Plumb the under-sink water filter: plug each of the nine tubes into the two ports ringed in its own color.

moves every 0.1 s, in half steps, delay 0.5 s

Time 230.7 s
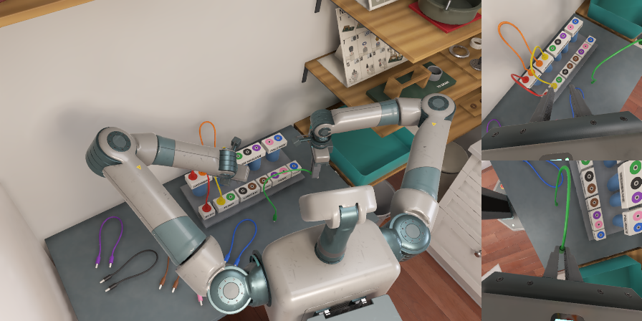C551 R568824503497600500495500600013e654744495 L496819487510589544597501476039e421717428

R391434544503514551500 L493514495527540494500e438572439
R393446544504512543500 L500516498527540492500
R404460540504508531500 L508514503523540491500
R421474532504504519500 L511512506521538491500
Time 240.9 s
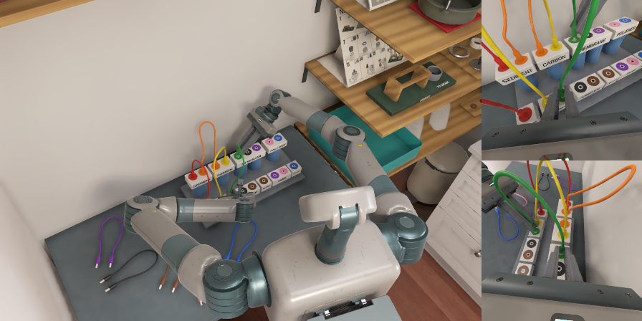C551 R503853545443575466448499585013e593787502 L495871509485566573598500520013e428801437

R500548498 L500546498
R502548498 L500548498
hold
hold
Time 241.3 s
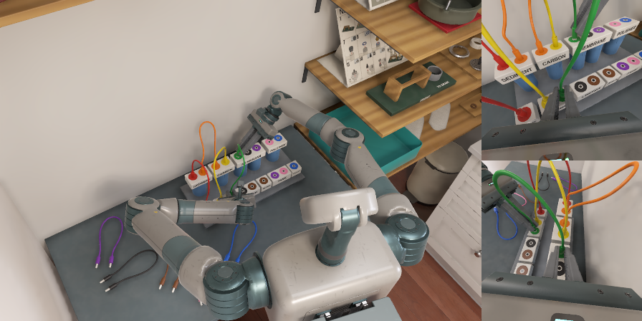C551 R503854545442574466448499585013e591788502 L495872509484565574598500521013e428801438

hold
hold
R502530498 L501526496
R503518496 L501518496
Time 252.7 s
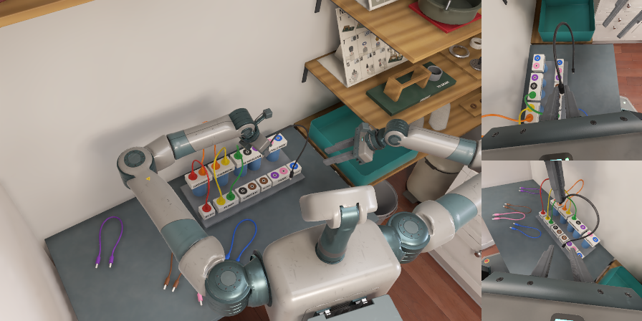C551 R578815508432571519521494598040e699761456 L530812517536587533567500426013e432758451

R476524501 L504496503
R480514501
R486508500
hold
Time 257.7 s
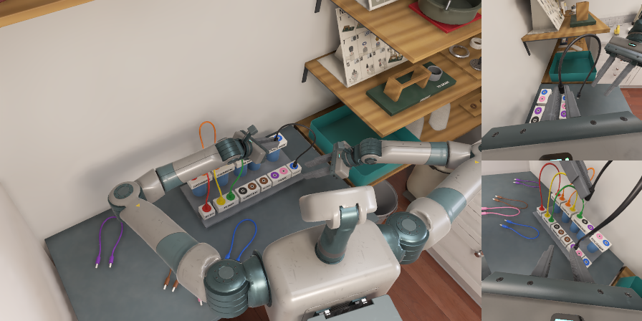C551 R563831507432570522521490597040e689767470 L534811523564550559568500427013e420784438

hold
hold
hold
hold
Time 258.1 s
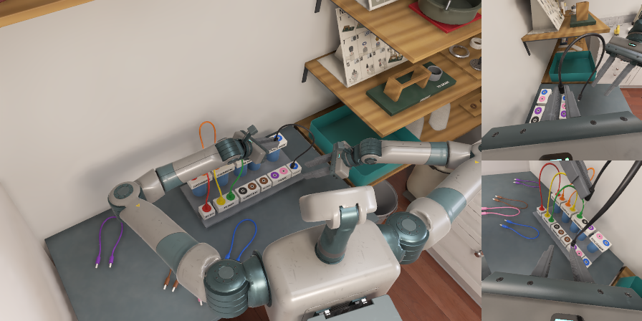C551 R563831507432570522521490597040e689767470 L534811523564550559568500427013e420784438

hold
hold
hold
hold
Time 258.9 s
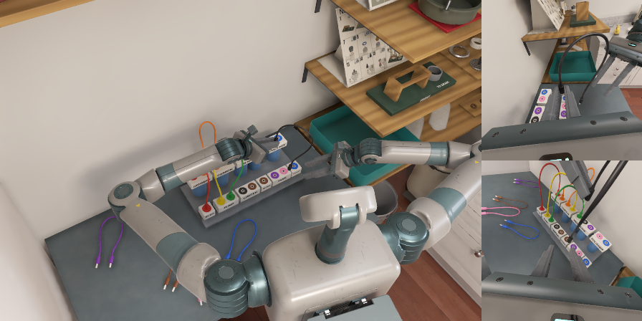C551 R563831507432570522521490597040e689767470 L534811523564550559568500427013e420784438

hold
hold
hold
hold
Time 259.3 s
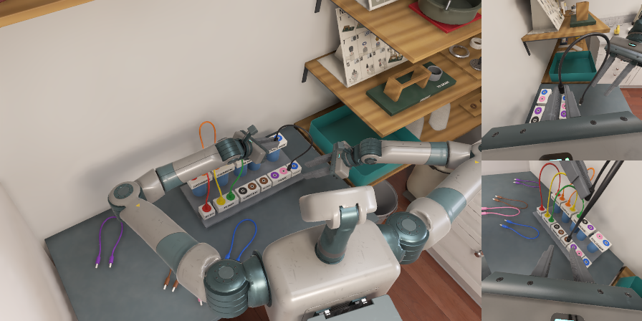C551 R563831507432570522521490597040e689767470 L534811523564550559568500427013e420784438

hold
hold
hold
R491500505
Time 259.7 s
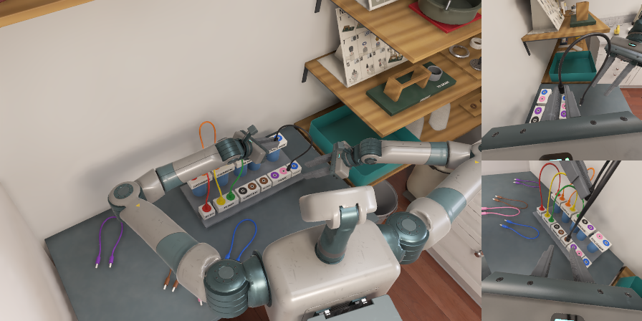C551 R563831507432570522521490597040e689767470 L534811523564550559568500427013e420784438

R484502512
R468506526500500498500
R457510535498500498500
R449518532
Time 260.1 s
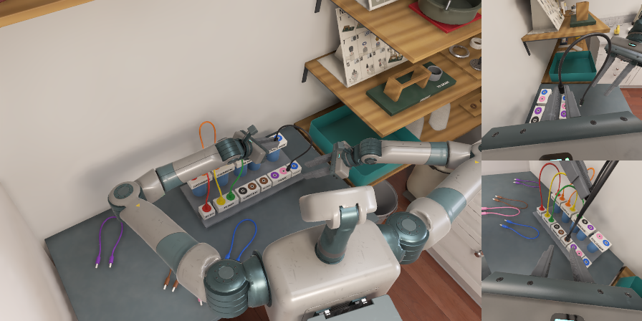C551 R563831507432570522521490597040e689767470 L534811523564550559568500427013e420784438

R448524523500502500497
R456526514
R463522507500500500496e462512531
R473514504e469506524
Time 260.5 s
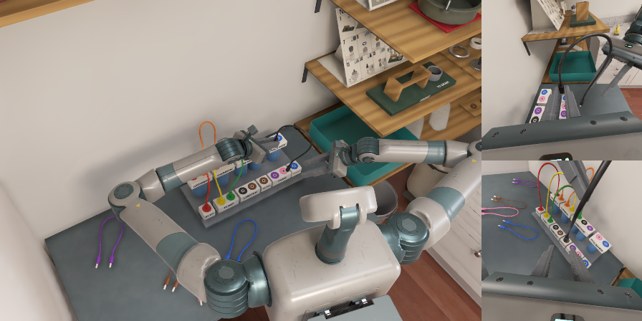C551 R560832511433571522521490597040e684768475 L535811523564550559568500427013e420784438

R482508502e478502517
hold
hold
R498498498
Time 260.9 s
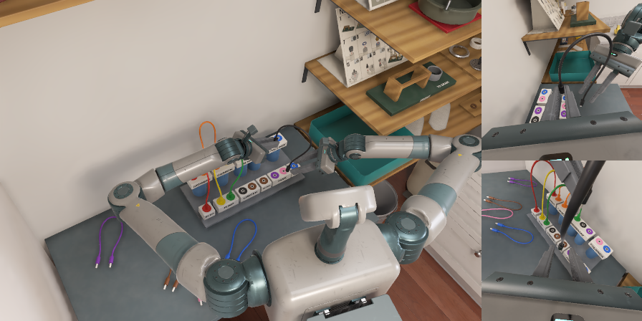C551 R551837515433571521521491597033e676771481 L534811524564550559568500427013e420784438

R498498498502500500467
hold
hold
hold
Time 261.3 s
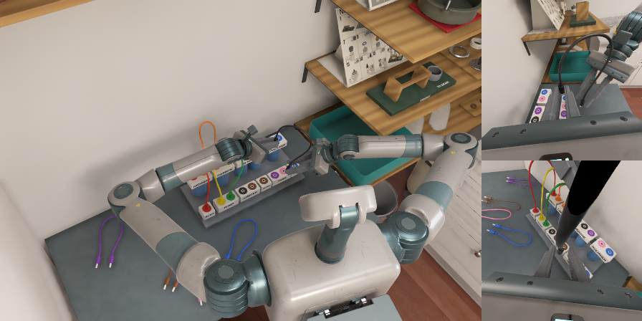C551 R548839516433571521521491597033e674771483 L534811523564550559568500427013e420784438

hold
hold
R500488498500498498500 L498484498500496500500
R498474498498496498500 L495472495500492500500
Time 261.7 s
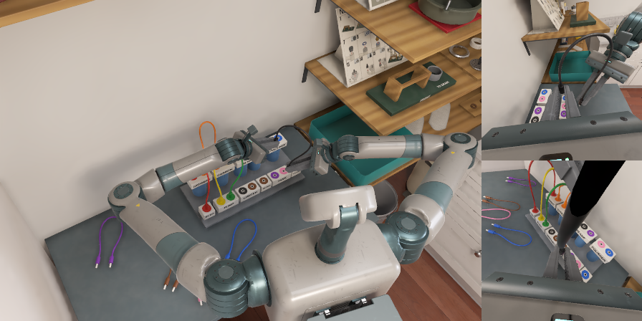C551 R548839516433571521521491597013e674771483 L534811523564550559568500427013e420784438

R491452505498490498500 L486460482500482500500
R480436511498484498500 L472462468502472500500
R464432525496476497500 L459494456502460500500
R451436538497470496500 L450532453502452498500
R441450551497466496500 L450562455502448498500e515592476
R436464556497464496500 L453572459502446498500e531598482
R434480556497464496500 L460574466502444498500e548600490
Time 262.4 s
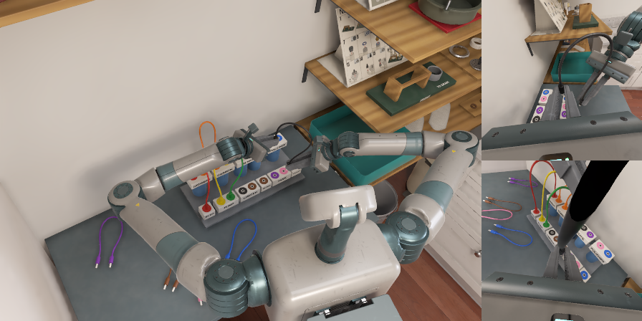C551 R548834517433572518517491598013e673767485 L533806522559550563573500432013e420784437

R434490554497462494500 L464578471502444498500e561602494
R434496554499462494500 L467580477502442500500e571598499
R434504554499464494500 L466584481502444500500
R436516554499466494500 L469588488502444500500
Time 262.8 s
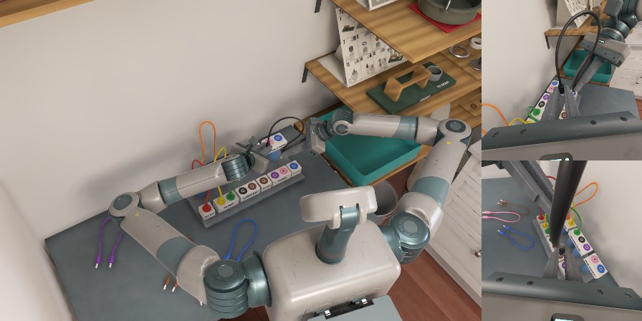C551 R539823525433574503498493600013e661762493 L525812514539549578590500456013e422799433

R438532554499466494500 L471592492502444500500e584582493
R443548549501468494500 L472596498502446502500e581572495
R450564542501472494500 L473598504500450502500e574562492
R464576531503478496500 L477602509500460500500e561556484
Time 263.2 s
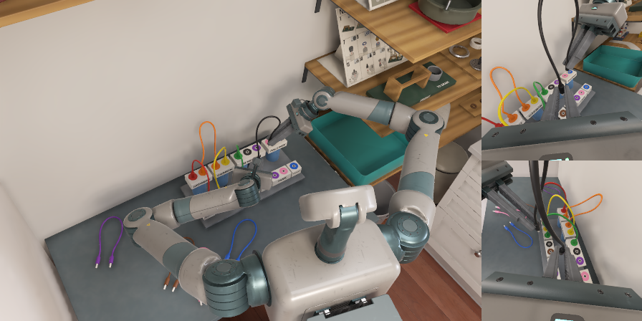C551 R527822535437576485474497596013e639765502 L518826510510548587599500489013e433817432

R475584523503486496500 L478600513500470500500e545544480
R486580514 L482594516500482500500e525532479
R493568507502498498500 L486580516e511520481
R498550502 L490558513e500512486
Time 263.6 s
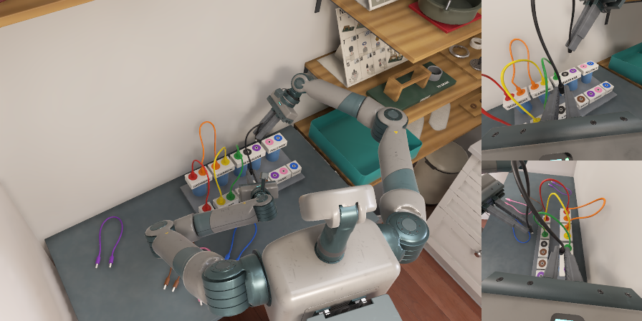C551 R516828545445578471453499588013e612770506 L512843510480547586597500523013e448831430

R500532498 L495536509500502500500
R500516498 L497518506
hold
hold
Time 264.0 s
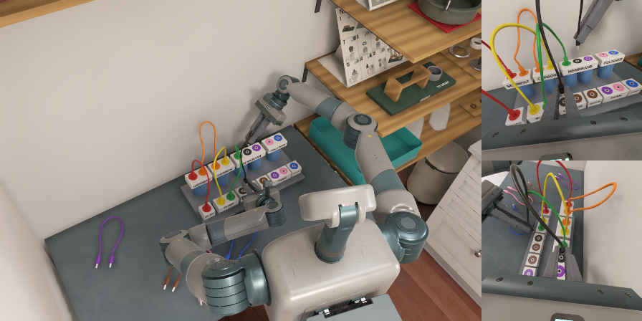C551 R511843550448579467446500584013e597778505 L508861513464547581591500541013e454837427

hold
hold
hold
hold
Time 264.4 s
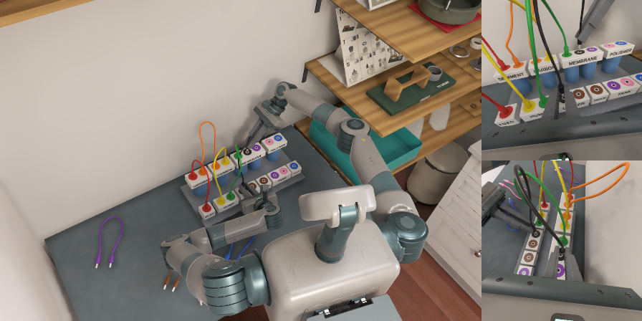C551 R511849550449579467445499584013e596780504 L507868515465547581592500540013e454838425

R503496496 L502496498
hold
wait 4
R501500494 L500502498
R501504494 L501508496
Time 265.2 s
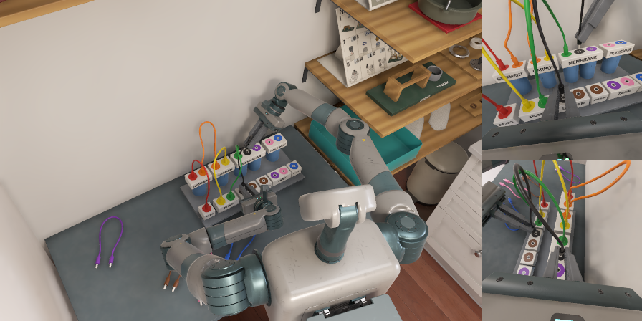C551 R511849550449579467446499584013e596780504 L508868515465547581592500540013e454838426

R501508494 L503512496
R501510496 L503512496
R501510496 L500512498
R501510496 L500510498
R501508496 L500510498
R501508496 L500508498
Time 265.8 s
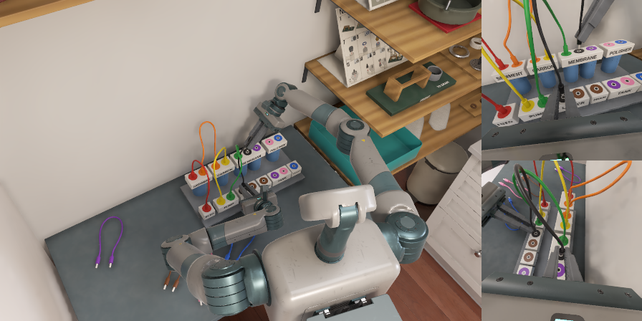C551 R511850550449579467446500584013e596781504 L508869515465547581592500540013e454839425

hold
hold
hold
L498512498
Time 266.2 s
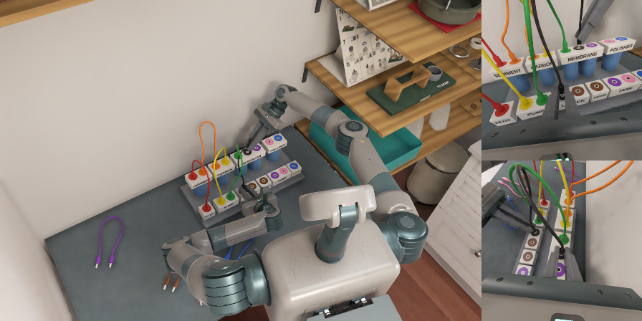C551 R511852550448579467446499584013e595782504 L508871514465547581592500540013e455840424

L498516498
hold
hold
hold
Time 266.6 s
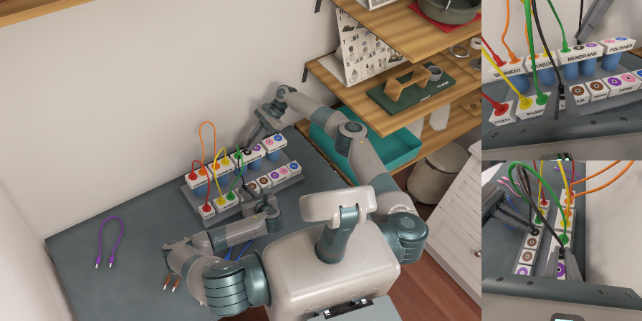C551 R511852550448579467446499584013e594783503 L508872514465546581592500540013e455840424

hold
L498502498
L498500498498500500510
L498498498498500500508
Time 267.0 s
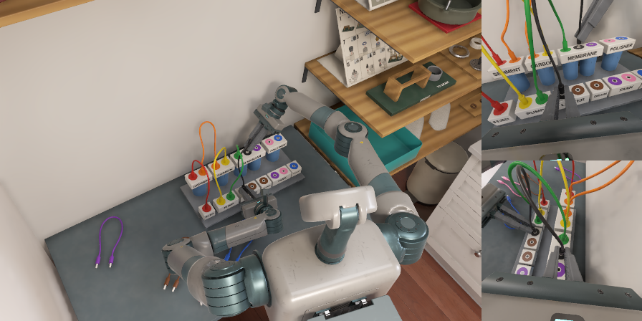C551 R511852550448579467446499584013e594783503 L508873514465546582592500540013e455841424

hold
hold
hold
hold
L500496500
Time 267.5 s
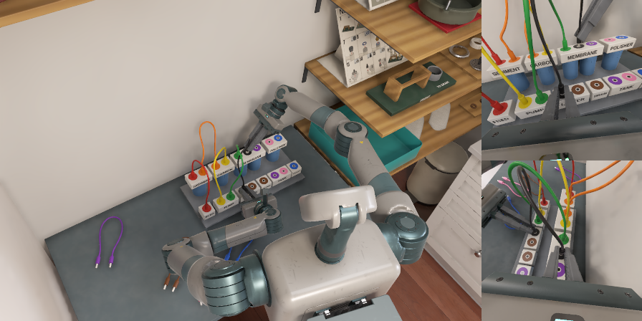C551 R511853550448579467445499584013e594783503 L508873514465546581592500540021e455841423

L497492508
L496488514e498488516
L496488512
hold
hold
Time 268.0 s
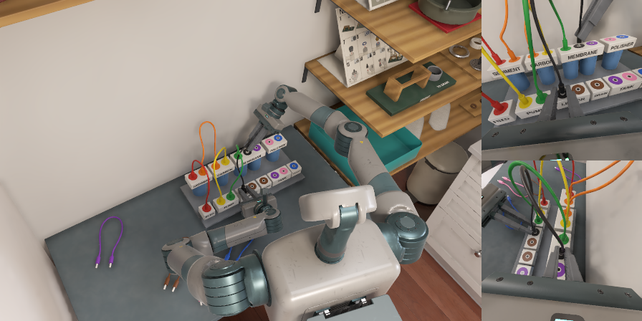C551 R511853550448579467445499584013e594783503 L508873514465547581592500540021e455840424

hold
L498500498500500500479
hold
hold
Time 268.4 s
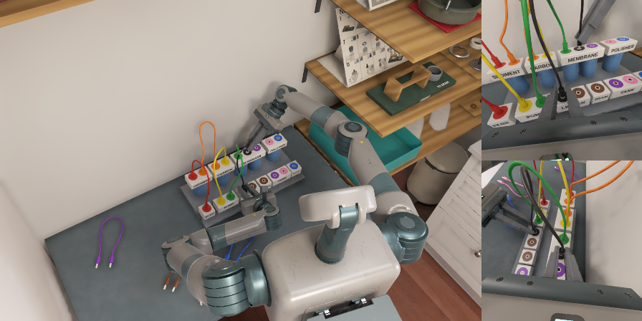C551 R511853550448579467445499584013e594783504 L507871516465547581592500540021e455839426

hold
hold
hold
R501512494 L500506498
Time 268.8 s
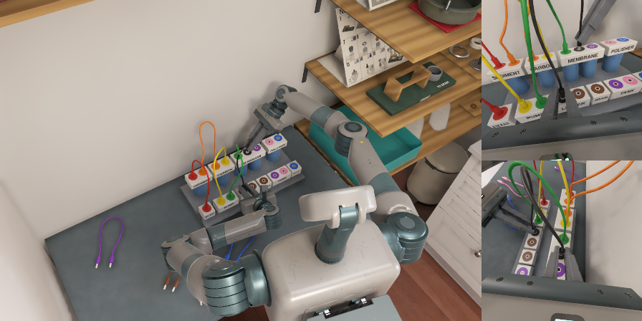C551 R511853550448579467445499584013e594783504 L507871516465547581592500540013e454839425

R501520496 L500514498
R501528496 L500522498
R501530496 L500528498
R501534496 L500532500
R501538496 L498536500
R501542496 L498540500
R501546496499498496500 L498542500
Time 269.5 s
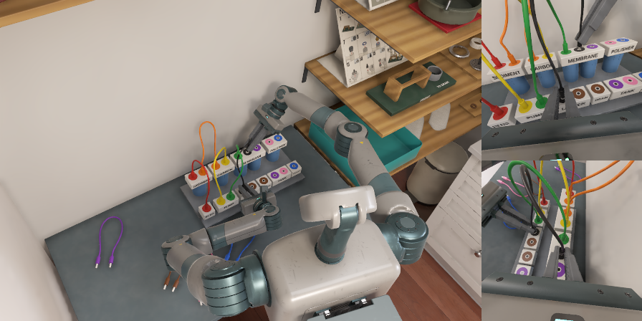C551 R511854550448579467446499584013e593784503 L507871516464546582592500540013e455839425

R503544496 L498544500
R503542496 L498540500
hold
hold
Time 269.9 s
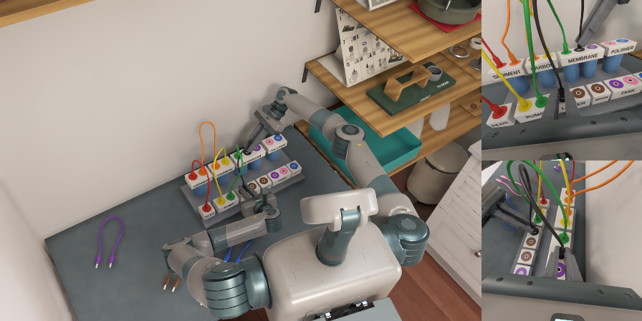C551 R511854550447578468446498584013e590785502 L507872516464543583592500540013e455840424

hold
R503532496 L498528500
R503520496 L498520500
R503508496 L498508498e493492505
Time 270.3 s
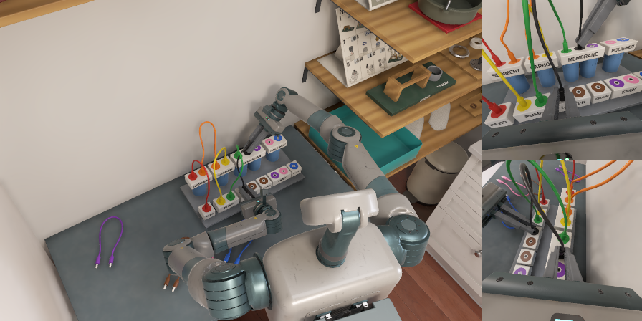C551 R511855550446578467445498584013e588786502 L507873516464543583592500540013e456840424

R503498496 L498500498
R503492496 L498494498
R503490496 L499490496
R503488496
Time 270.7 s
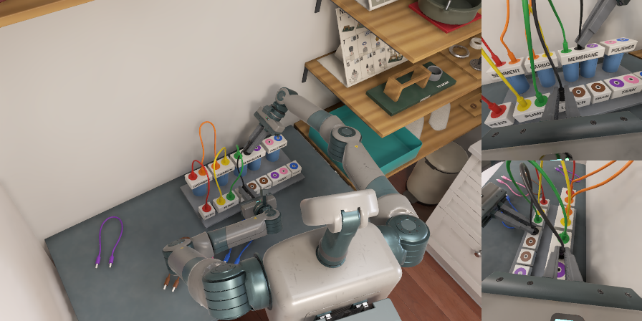C551 R511855550447578467445499584013e589786502 L507873516464544583592500540013e455841424

hold
hold
R503492496502500500510 L501494496502498500510
R503496496 L501496496
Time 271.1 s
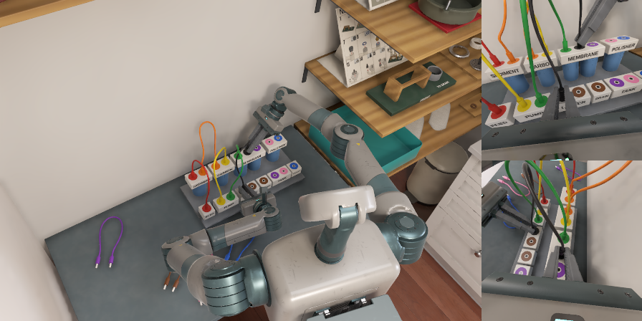C551 R511855550449579466445500583013e592785503 L507873516465547581592500540013e454840425

L501500496
R503502496 L501502496
R508490503 L504496488
R513472506500502500500e499480506 L511484475
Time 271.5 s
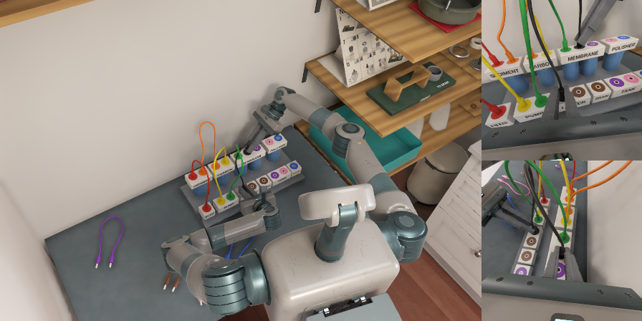C551 R511855550449579466445500583023e593784503 L507873517465547581592500540022e454839425

R523442511500504498500 L521464450498502500500
R529414510503508496500 L529444433494502499500e500498502
R526400499505512493500 L525430431486506496500e492488511
R519400482506518489500 L520420440479510491500e487478520
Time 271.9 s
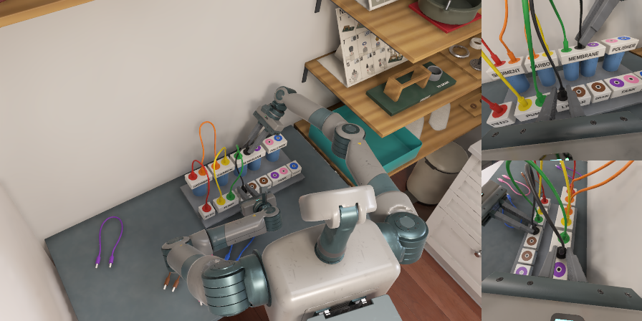C551 R511855551449579466445500583023e592784503 L507872516464547581591500540023e455840424

R519412464506522487517 L501426446473512490508e474474517
R529430445506524487500 L477442443469514490500e455472504
R544448431506526485500 L454458437467514490500e435472487
R558458417506530483500 L437472431463516489500e419468475
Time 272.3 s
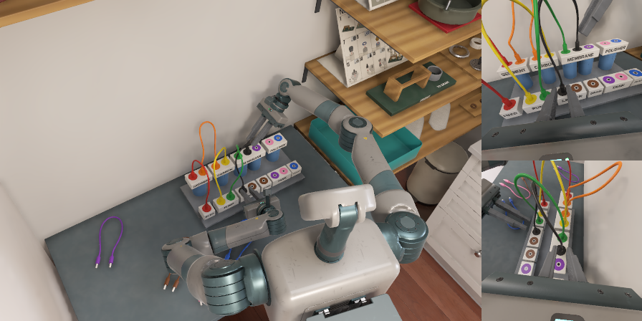C551 R516841553449581470449500586023e602775506 L512864506467550580592500538023e455840424

R567464406507534481500 L425480423455520488500e406462463
R578468397505536478500 L420486421449522489500e396444464
R583470394503534478500 L418490418447524489500e381410470
R589470395501530480500 L418494420445524491500e372378479
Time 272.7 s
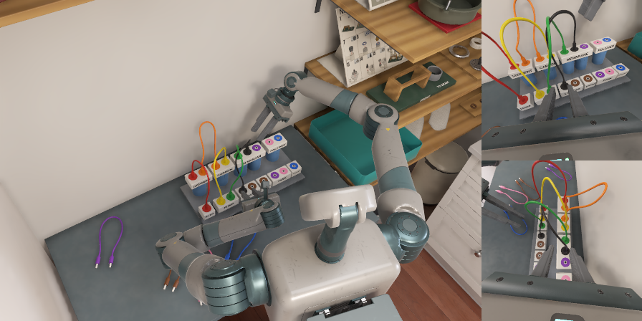C551 R521828545453586481462500593040e620762506 L509853495477566572595500530031e447835425

R591470395500526482500 L416496418443524492500e378362478
R595470396500518486500 L416496418440524496500e399370474
R595470394499510492500 L416496418438524498500e419388471
R588472403 L418498418438524498500e441410474
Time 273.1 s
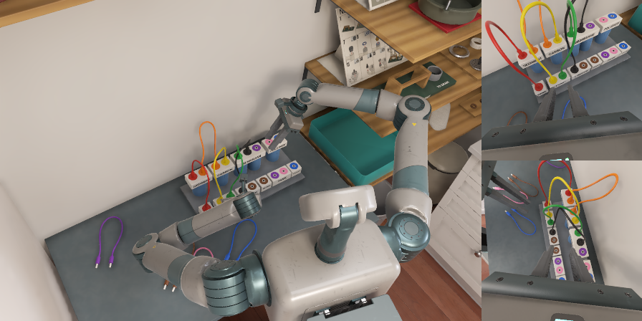C551 R534822528461592495484499599040e639748501 L496850482491585552599500517031e429825419

R576476417 L418500418439524500500e454418480
R557482439 L418504420441524504500e465424489
R540488459 L414508420443524506500e476430497
R521494477 L412518418442524508500e483434504
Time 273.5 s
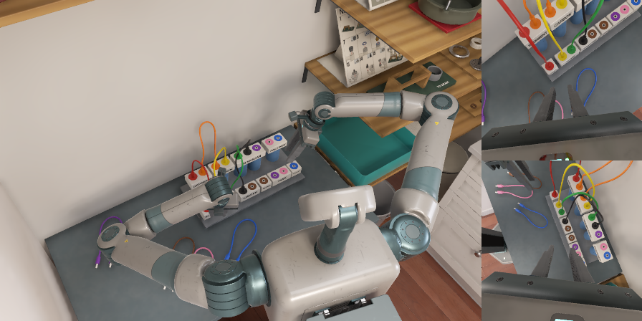C551 R550817509469595500497498600040e655740494 L481850467499598519600501501031e409803414

L412526418444524511500e490440511
L416542420448522513500e497446520
R500498498 L421556427454520514500e506464527
L437568441462516513500e516498530
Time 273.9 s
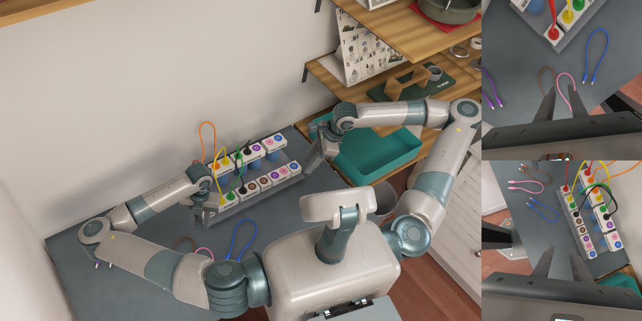C551 R562813497469595500497499600040e667739487 L466851453497598482599500485031e402789411

L457570460470514512500e524522533
L477562477479510507500e525522536
L489546488487508504500e524514533
L497526496496504503500e515500524
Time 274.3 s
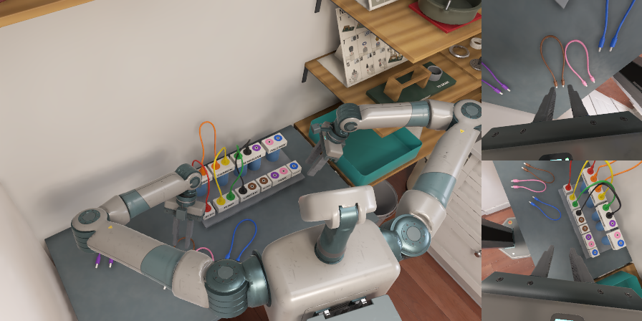C551 R563813495470595499497500600040e668739486 L450858439486587452596499471031e401779413

Le508500513
hold
hold
hold
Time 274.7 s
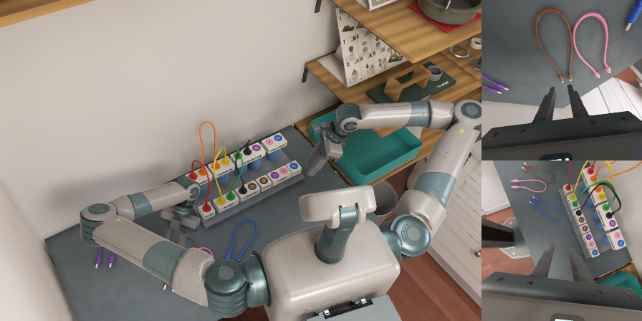C551 R563813496470595499497500600040e667739486 L444870433478577440594499465031e405782419

hold
hold
hold
R502500498
